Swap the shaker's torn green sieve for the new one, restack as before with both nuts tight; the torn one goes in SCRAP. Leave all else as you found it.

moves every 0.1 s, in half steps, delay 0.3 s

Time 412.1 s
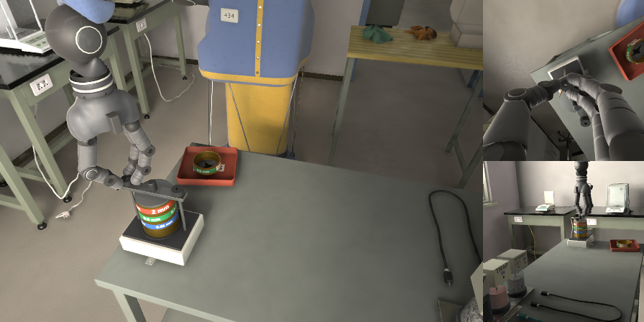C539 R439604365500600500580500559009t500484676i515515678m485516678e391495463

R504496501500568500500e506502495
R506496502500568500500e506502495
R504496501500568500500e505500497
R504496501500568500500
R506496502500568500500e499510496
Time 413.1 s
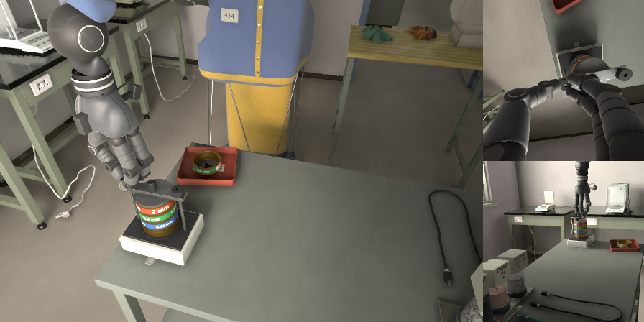C539 R440604366500600500578500438009t500484676i515515677m485516678e390495463

R504496499500568500500e503504497
R504496499500568500500e497512495
R504496499498568499500e503502497
R504496499498568499500
R504494499500568500500e498516493
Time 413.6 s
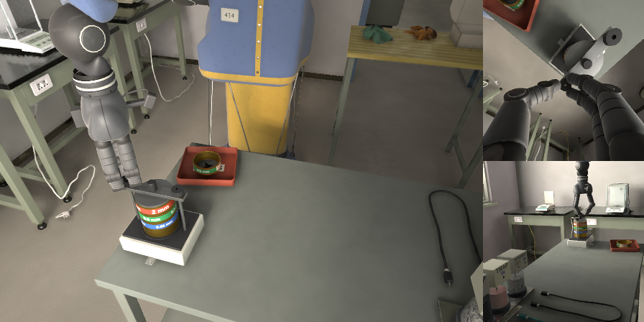C539 R440604366500600500525500403009t500484676i515515677m485516678e390495463

R504496499500564500500
R504496499500556500500
R502494499500534500500
hold
R503496503500500500500
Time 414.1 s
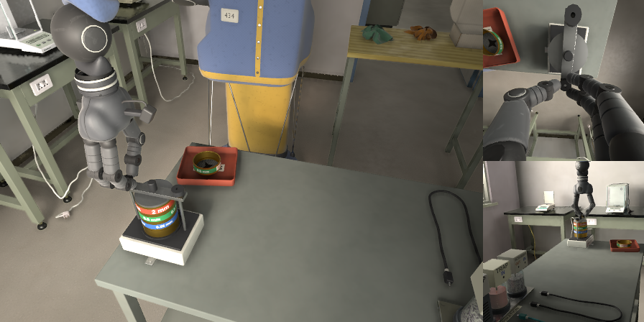C539 R441604366500600500465500406009t500484676i515515677m485516678e389498462

hold
R502496501
hold
hold
Rt500523489i500484493m500480492
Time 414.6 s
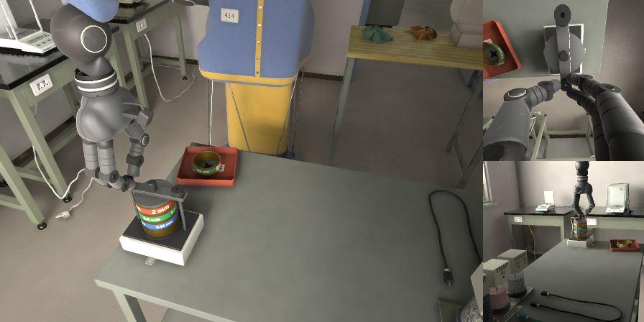C539 R441604366500600500462500408010t500483676i515515678m485517678e389498462

R502498501t500511496i500493498m500491497
Rt500499500i500501500m500501500
Rt500498500i500502500m500502500
R501496502t500498500i500503500m500503500
Rt500497500i500504500m500503500
R501496502498500501500t500493500i500508500m500507500e504498499
R501494502t500493500i500510500m500507500e508490502
R504486501e512484502
R504482501500496500500i500503500m500501500e516480503
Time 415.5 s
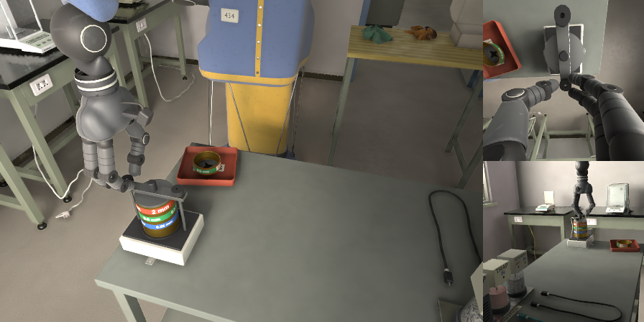C539 R441603366500600500461500408020t500478676i515520678m485521678e389498462

R504480501500476500500e518480503
R506480502500454500500i500501500e520482502
R511482499500428500500t500503499i500498499m500497499e527476502
R513482498500408500500t500501500i500498500m500499500e532470504
R513484498500400500500t500503499m500497499e534470504
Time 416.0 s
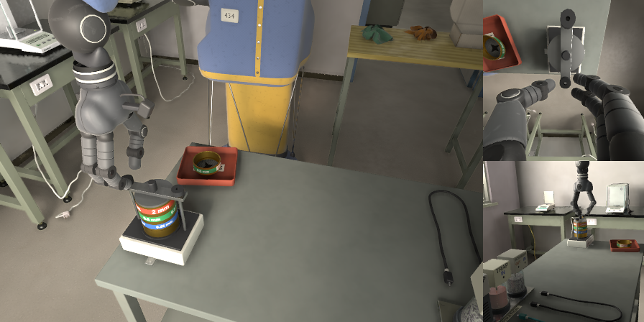C539 R441600366500600500479500402030t500473676i515527678m485526678e393491465

R515486498500398500500t500505499i500496500m500495499e538470505
R515490498500398500500t500499500i500499500m500501500e541472504
R518490497498400501500t500498501m500502500e541472504
R518490497498400499500e542472505
R518490497500398500500
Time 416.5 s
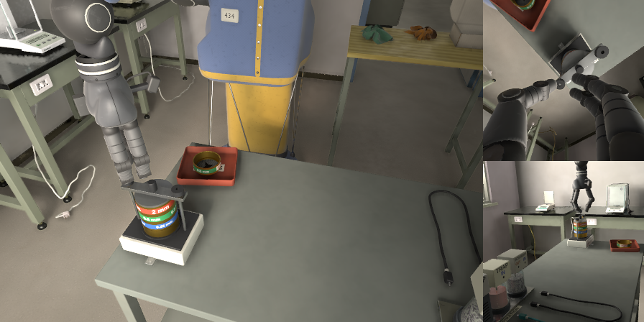C539 R445596365500600500566500425023t500478675i515523678m485522677e402481467

R518492497500398500500
R518494497498398499500e547476504
R518494497498398499500
R518492497498400501500
R518494497499402502500
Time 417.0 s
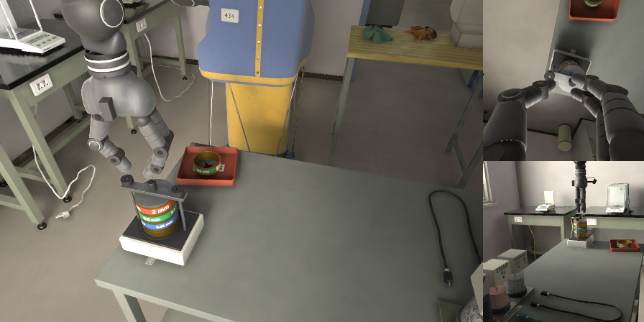C539 R449595364500600500599500513027t500475677i515524678m485525678e415472470

R518494497500402500500e527500494
R518496495500402500500e509508490
R516496496498404499500e507510490
R518496497500404500500e511508491
R518496497500402500500e514510490
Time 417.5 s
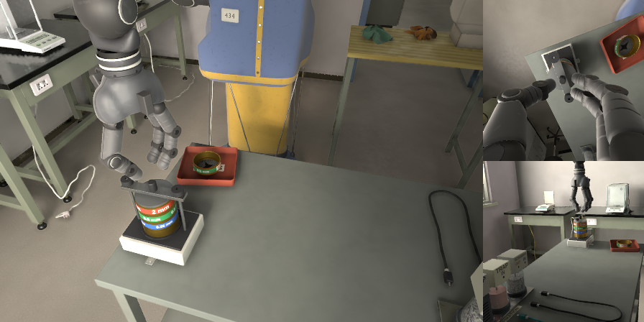C539 R453594362500600500547500588027t500475677i515524678m485525678e424468471

R518496495500402500500e514508490
R520498498500404500500e513510491
R520496498498404499500e511508491
R518498497500404500500e511510491
R518496497500404500500e512510489
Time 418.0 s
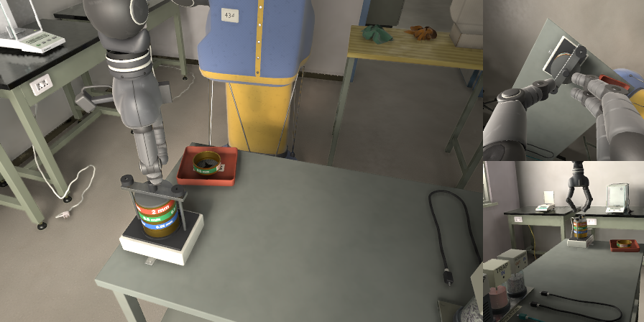C539 R458594361500600500457500590027t500475677i515524678m485525678e428469470

R518498497500402500500e512510489
R518498497500402500500e514510490
R518500497500404500500e514512490
R518500495498404499500e512512489
R518500495498404499500e512512489
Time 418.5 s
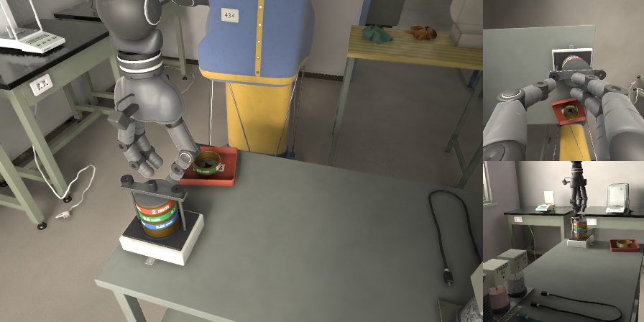C539 R462594360500600500402500519027t500475677i515524678m485525678e431469469

R516502496500414500500e512512489
R513506500500438500500e508514488
R510508501500464500500e504514489
hold
hold
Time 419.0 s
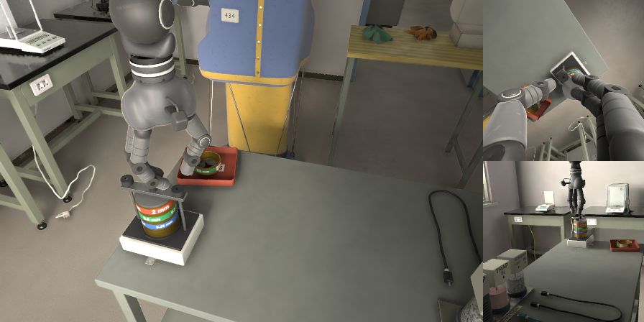C539 R466595358500600500418500442027t500475677i515524678m485525678e434471467

R502496501500500500500
hold
hold
R504512501e490520484
R504528501t500504500i500497500m500497500e482530478
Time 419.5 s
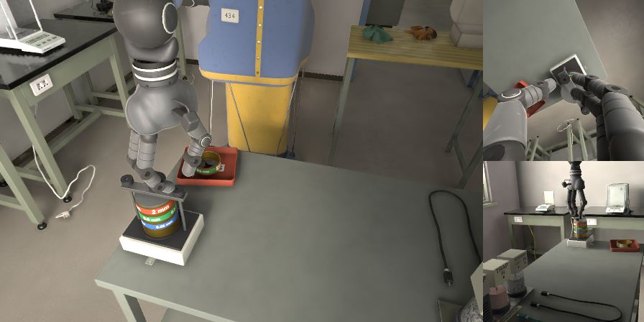C539 R466596358500600500422500437027t500475677i515524678m485525678e434471467

R500534500t500505500i500496500m500496500e486530479
R501528502t500505500e493524483
R503512503t500505500i500496500m500496500e497516489
Rt500505500i500496500m500496500
Rt500502500i500496500
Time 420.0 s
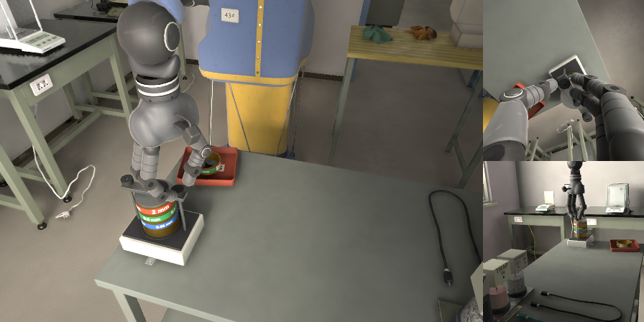C539 R466603358500600500422500437020t500479676i515521678m485522678e431476464

Rt500499500i500500501m500496501
Rt500501499m500501500
Rt500512495i500493497m500494497
Rt500522491i500485494m500487494
Rt500518493i500487495m500488496
Rt500519492i500487495m500487496
R500498500499514502500t500521490i500485494m500485494e489518488
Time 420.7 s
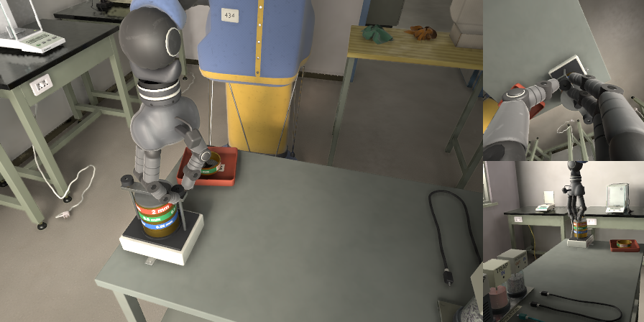C539 R467603358500600500422500437013t500482676i515518678m485518677e431476463

R500498500499534502500t500523489i500483493m500483493
R501498498500566500500t500525487i500481492m500481492
R501496498500592500500
R499496498500604500500
R501496498500606500500
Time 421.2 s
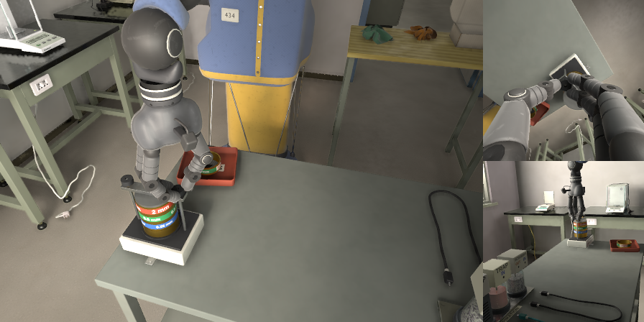C539 R467603358500600500408500460010t500484676i515516677m485516677e427479462

R499498498499606502500
R499498498499606502500t500523488i500484493m500484493
R498496499500606500500t500524488i500484493m500483493
R498496499500606500500t500525487i500482492m500482492
R498498501500606500500
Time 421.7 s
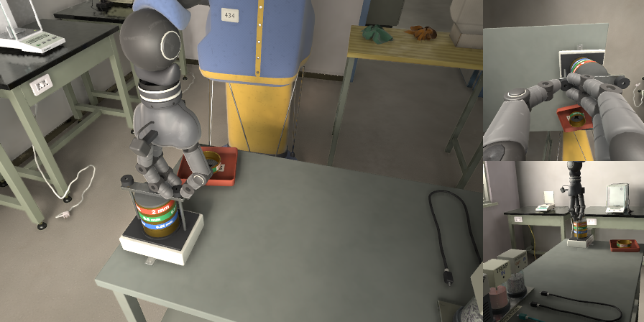C539 R467603357500600500417500555010t500484676i515516677m485516677e418489457

R499498502500606500500e488538484
R499498502502604501500
R499496502502600501500
R499498502500600500500
R499498504500600500500
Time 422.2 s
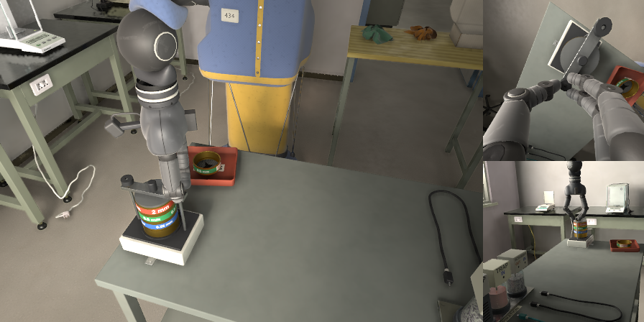C539 R466603357500600500502500600009t500484676i515516677m485516677e412499453

R501496504500600500500e493530488
R501498502502600501500
R501498502500598500500
R503498503500594500500e499520491
R503496503500592500500e506506495
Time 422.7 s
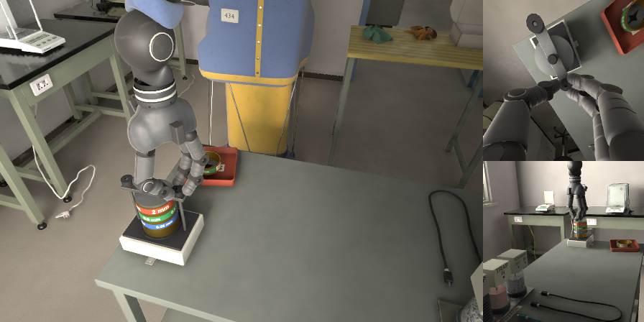C539 R465604357500600500582500557009t500484675i515516677m485517677e408507451

R503498503500594500500e506506495
R504498501500582500500e505504497
R504496501500554500500e509496499
R504496499500534500500e510492501
R504498499500526500500e512490502
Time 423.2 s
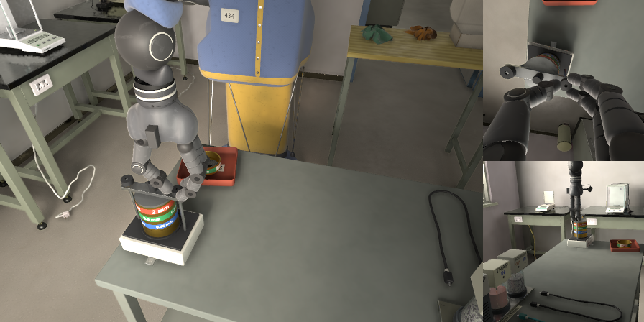C539 R465604358500600500597500475009t500484675i515516677m485516677e406509450

R504498499500522500500e512490502
R502496501500490500500e502512494
hold
R502498501
hold
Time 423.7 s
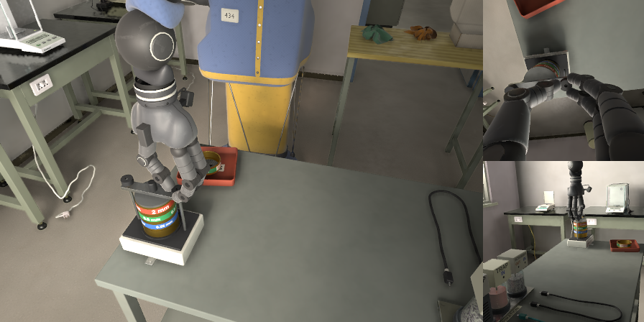C539 R465604358500600500591500459009t500484675i515516677m485516677e407507451

hold
R504498499500510500500e511496499
R504498499500520500500e516484503
R504496499499524502500e518482503
R504496499499524502500e518482503
R504498499498524499500e513482504
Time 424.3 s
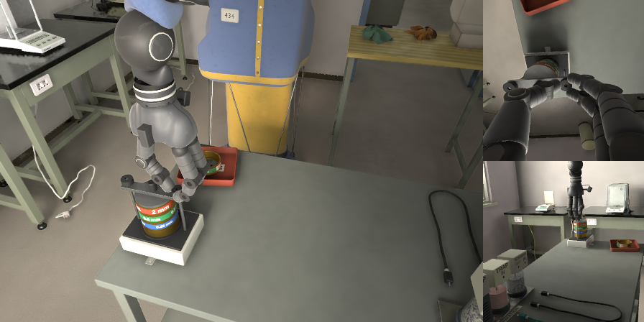C539 R465604358500600500590500457009t500484675i515516677m485516677e408505451

R504498499498522499500e511482505
R504496499500516500500
R504498499500512500500e511496499
R504498499500510500500
R504496499500508500500e506498502
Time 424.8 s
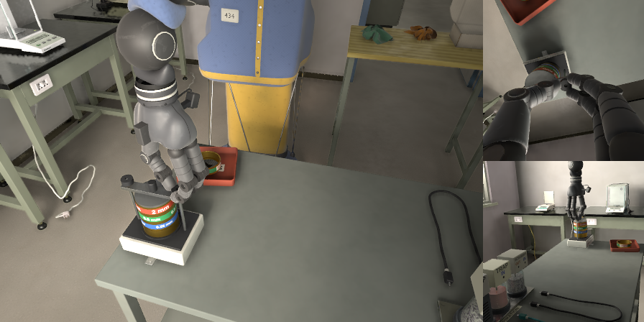C539 R465604359500600500580500440010t500484675i515516677m485516677e411499453

R504498499498508499500e506496500
R504496499498510499500e507498498
R504496499500510500500t500525488i500483493
R504498499500508500500
R504496499500508500500
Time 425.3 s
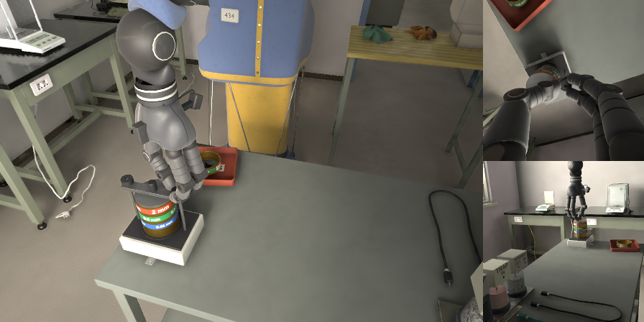C539 R465604359500600500575500434010t500484675i515516677m485516677e411497454

R504496499500510500500
R502498501500500500500
hold
hold
hold
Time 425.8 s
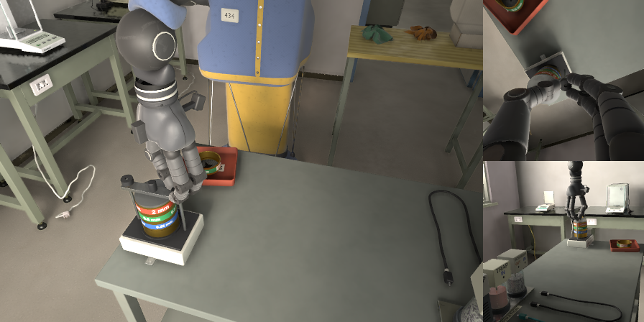C539 R465604359500600501570500429010t500484676i515516677m485516677e411498454

hold
Rt500521490i500485494m500484493
Rt500509497i500494498m500493498
R502498501498500499500t500499500i500501500m500501500
Rt500498500i500502500m500502500
R501498502t500497500i500503500m500503500
Rt500497500i500504500m500503500
R502496501t500494500i500506500m500506500
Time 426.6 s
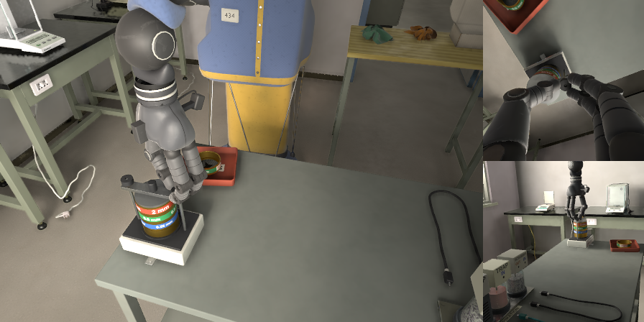C539 R465604359500600500572500431014t500482676i515517677m485518677e411497454

R502494501t500494500i500507501m500507501
Rm500505501
R503494503t500495501i500505501m500504501
R503484503t500488500i500512500m500511500e516486503
R503466503t500485500i500514500m500514500e528466511
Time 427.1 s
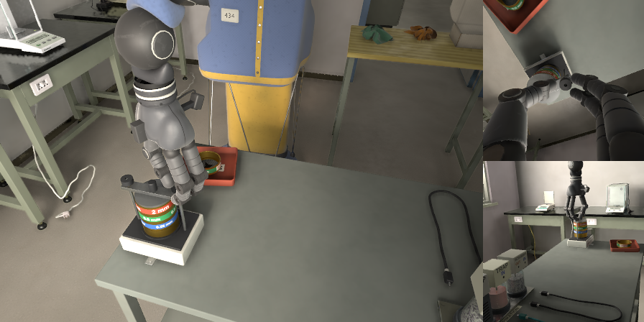C539 R465603358500600500572500430027t500475676i515524678m485525678e411497454

R503436503e531456516
R503410503e531458516
R501406502m500502500
R502416501e539460516
R502438501e543460517
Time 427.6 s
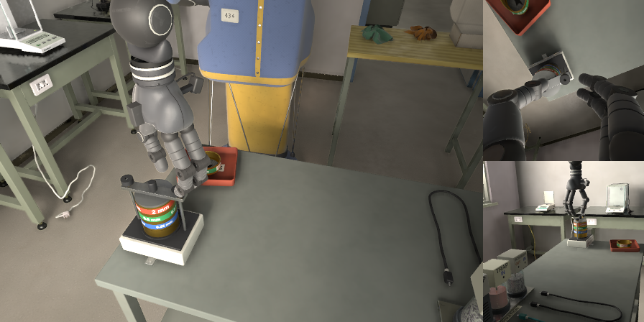C539 R465590359500600500572500430057t500460676i515538678m485539678e415487459

R504460501e533476510
R501482502e517494499
R501494502e508504494
Re504506493
hold
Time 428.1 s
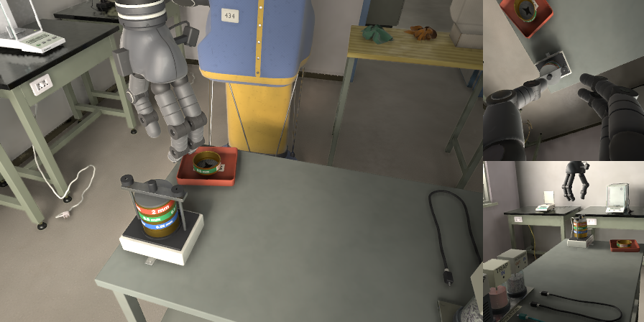C539 R465576359500600500572500430058t500459676i515539678m485539678e422478464

hold
hold
hold
hold
hold
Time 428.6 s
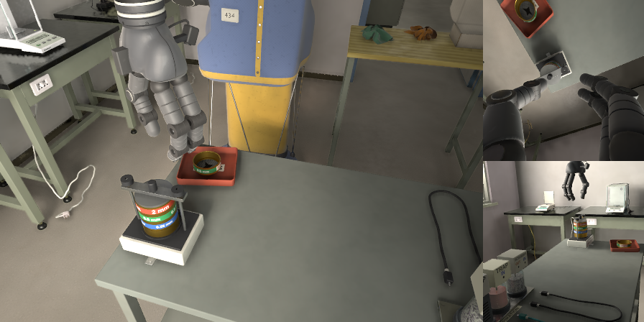C539 R465576359500600500572500430058t500459676i515539678m485539678e422478464

hold
hold
hold
hold
hold
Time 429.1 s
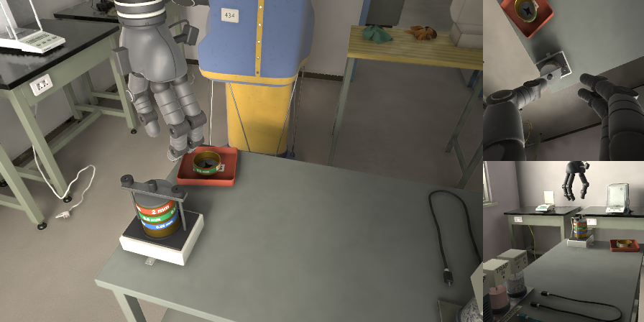C539 R465576359500600500572500430058t500459676i515539678m485539678e422478464

done
